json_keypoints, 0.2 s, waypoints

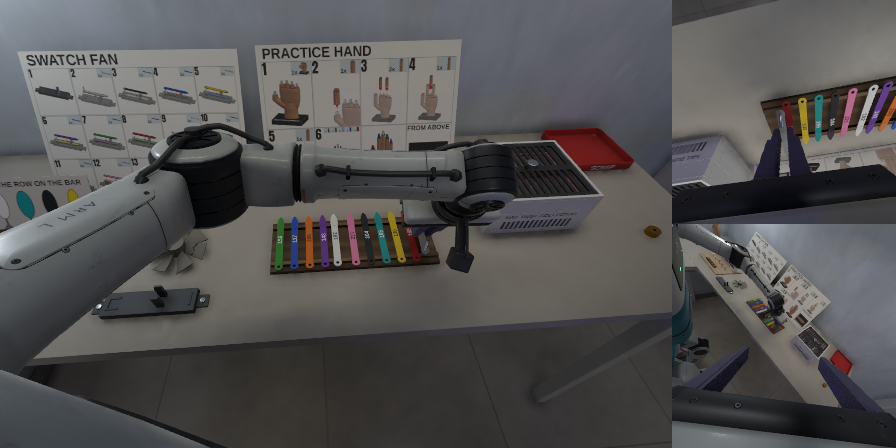R 300 -363 422, 54 56 -63, 83 -47 29, 128. L 572 -14 53, 44 15 -88, -32 95 0, 12. Base. Head 17 49. Camera 145 23 518, 63 20 -75, 29 -96 0
{"right": {"points": [235.7, -429.2, 498.5, 238.5, -327.8, 400.6, 361.8, -397.3, 443.9]}, "left": {"points": [518.4, -31.5, 158.9, 566.4, 1.2, 52.7, 576.7, -29.4, 52.8]}, "base": [0.0, 0.0, 0.000], "head": [0.299, 0.849]}

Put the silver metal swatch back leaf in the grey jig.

{"right": {"points": [235.6, -428.7, 498.8, 238.4, -327.3, 400.8, 361.7, -396.9, 444.2]}, "left": {"points": [503.6, 14.1, 170.9, 555.4, 39.2, 64.7, 561.3, 11.6, 64.8]}, "base": [-0.2, 0.0, 0.000]}
